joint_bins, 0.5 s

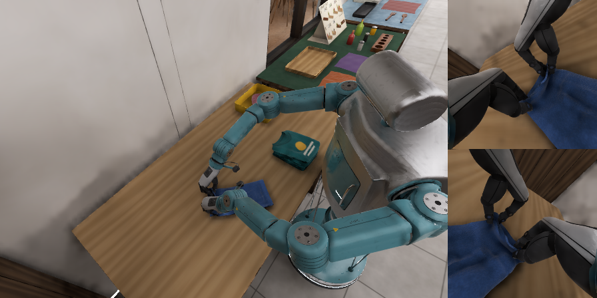R joints 86 20 -93 64 75 -41 22, 644 -59 835, -6 10 -99, 87 49 -1, 0, tips 16 36 125, 23 52 126, 3 50 125. L joints 95 15 -110 70 63 -40 61, 632 29 834, -4 -11 -99, -96 27 1, 2, tips 15 -32 125, 18 -49 125, 4 -49 125. Torso joints 265. Base. Camera 548 473 1719, 3 -66 -75, -100 4 -7

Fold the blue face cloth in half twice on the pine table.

138 135 131 146 130 112 137 0 128 128 128 128 128 128 128 128 128 142 132 129 144 139 113 130 0 128 128 128 128 128 128 128 128 128 128 128 128 128
